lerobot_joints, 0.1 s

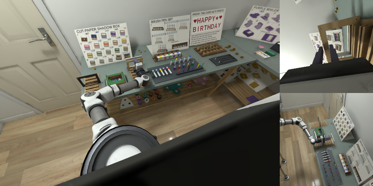R joints -26 68 106 94 27 -73 -15, 901 -217 97, 100 -2 -1, -1 -1 -100, 22. Torso joints 663. Base. Camera 238 -24 638, 54 -19 -82, -33 -94 0
{"j1.pos": -25.7, "j2.pos": 68.4, "j3.pos": 106.2, "j4.pos": 94.1, "j5.pos": 27.1, "j6.pos": -73.4, "j7.pos": -14.5, "grip.pos": 20, "t1.pos": 663.5, "forward.pos": 0.0, "left.pos": 0.0, "turn_left.pos": 0.0}

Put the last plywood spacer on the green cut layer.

{"j1.pos": -25.4, "j2.pos": 68.5, "j3.pos": 106.1, "j4.pos": 93.7, "j5.pos": 27.0, "j6.pos": -73.2, "j7.pos": -14.5, "grip.pos": 20, "t1.pos": 663.5, "forward.pos": 0.1, "left.pos": 0.0, "turn_left.pos": 0.0}
